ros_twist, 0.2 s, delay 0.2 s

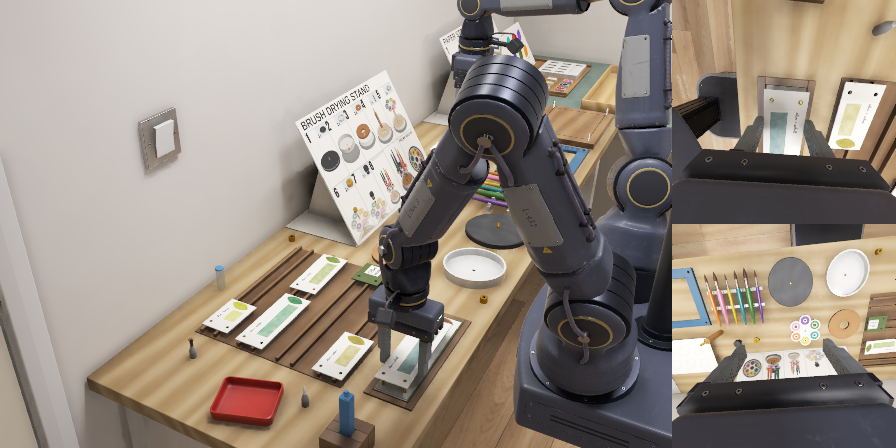R 441 -335 270, 0 0 -100, 0 100 0, 110. L 321 235 37, 0 0 -100, 100 -1 0, 57. Camera -48 1055 790, 45 -75 -48, -86 -51 -2

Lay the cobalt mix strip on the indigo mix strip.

right_twist: {linear: {x: 0.000, y: 0.000, z: 0.000}, angular: {x: 0.00, y: 0.00, z: 0.00}}
right_gripper: {position: 0.110}
left_twist: {linear: {x: -0.001, y: -0.001, z: -0.026}, angular: {x: 0.00, y: 0.01, z: 0.00}}
left_gripper: {position: 0.072}
